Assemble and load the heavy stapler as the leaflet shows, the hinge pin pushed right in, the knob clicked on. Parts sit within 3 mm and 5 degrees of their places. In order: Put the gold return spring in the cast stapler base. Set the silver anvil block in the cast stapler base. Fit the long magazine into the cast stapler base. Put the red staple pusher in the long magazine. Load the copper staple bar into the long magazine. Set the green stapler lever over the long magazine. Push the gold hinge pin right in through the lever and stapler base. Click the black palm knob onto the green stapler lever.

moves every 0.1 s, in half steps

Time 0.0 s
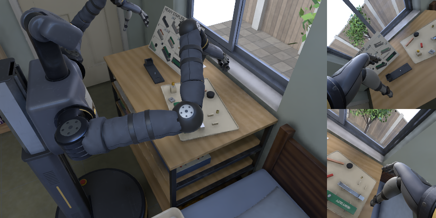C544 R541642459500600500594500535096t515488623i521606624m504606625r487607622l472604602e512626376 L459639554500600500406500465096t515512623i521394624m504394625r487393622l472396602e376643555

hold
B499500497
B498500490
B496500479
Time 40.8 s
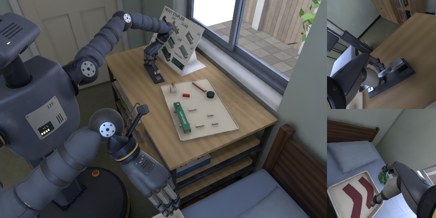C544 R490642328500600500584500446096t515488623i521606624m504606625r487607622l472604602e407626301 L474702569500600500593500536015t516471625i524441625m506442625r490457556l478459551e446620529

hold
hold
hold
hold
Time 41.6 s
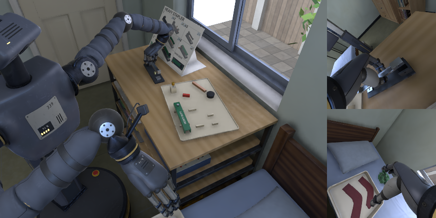C544 R490642328500600500584500446096t515488623i521606624m504606625r487607622l472604602e407626301 L474703569500600500593500536015t516471625i524441625m505442625r490457556l478459551e447621529

L501508498498508499500
L501508498498506499500
L500508500
L500508500500502500500
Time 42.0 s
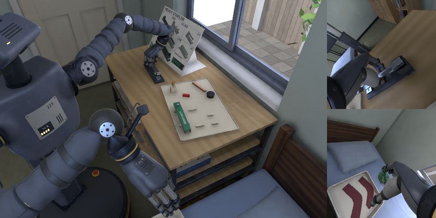C544 R490642328500600500584500446096t515488623i521606624m504606625r487607622l472604602e407626301 L474705569500600498595500532015t516471625i524441625m505442625r490457556l478459551e447622529

L500508500
L500510500t500481494m500511495
L500510500
L498510499
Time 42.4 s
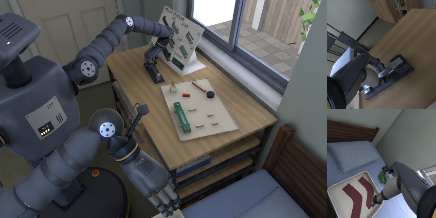C544 R490642328500600500584500446096t515488623i521606624m504606625r487607622l472604602e407626301 L474707569500600498595500531015t516471625i524441625m506442625r490457556l478459551e448623529

L497508501
L499506502
L499504502
hold
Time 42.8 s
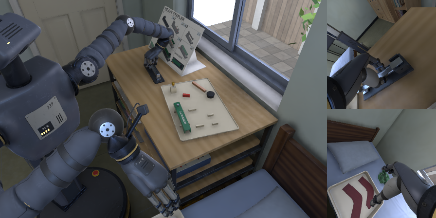C544 R490642328500600500584500446096t515488623i521606624m504606625r487607622l472604602e407626301 L474709570500600498595500531015t515471625i524441625m506442625r490457556l478459551e448624529

L500500500
L500500500
hold
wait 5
L498498499501498498500
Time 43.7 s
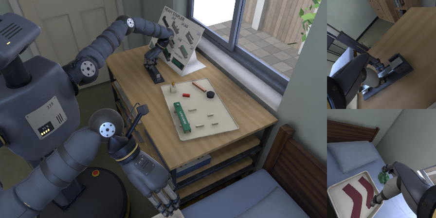C544 R490642328500600500584500446096t515488623i521606624m504606625r487607622l472604602e407626301 L474709570500600499595500531015t515471625i524441625m506442625r490457556l478459551e449625529

hold
L498496499
L498496499500498500500
L498500499
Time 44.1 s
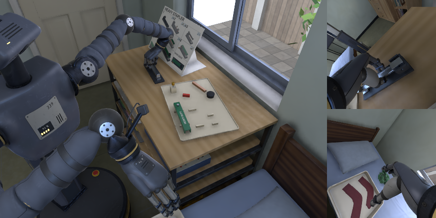C544 R490642328500600500584500446096t515488623i521606624m504606625r487607622l472604602e407626301 L474709570501600499595500532015t515471625i524441625m506442625r490457556l478459551e448624529

hold
hold
L500500500
Lt499481494
hold
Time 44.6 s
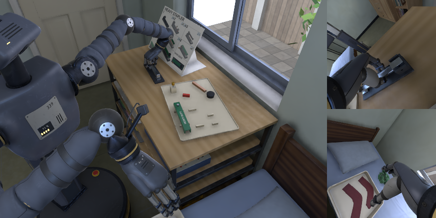C544 R490642328500600500584500446096t515488623i521606624m504606625r487607622l472604602e407626301 L473710569501600499594500533015t515471625i524441625m506442625r490457556l478459551e448624529

hold
hold
hold
Lt500490498i499504499m500506498
Lt499500500i500501500m500501500
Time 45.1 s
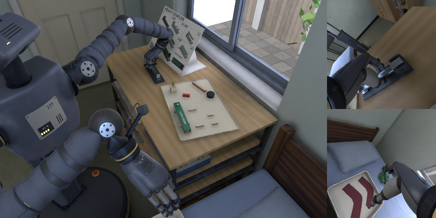C544 R490642328500600500584500446096t515488623i521606624m504606625r487607622l472604602e407626301 L473710570501600499594500533015t515471625i523441625m506442625r490457556l478459551e448624529

Lt500501500i500498500m500499500
Lt500502500i500497500m500497500
Lt500503500i500496500m500496500
Lt500507500i500491500m500489500r500501502l500501502
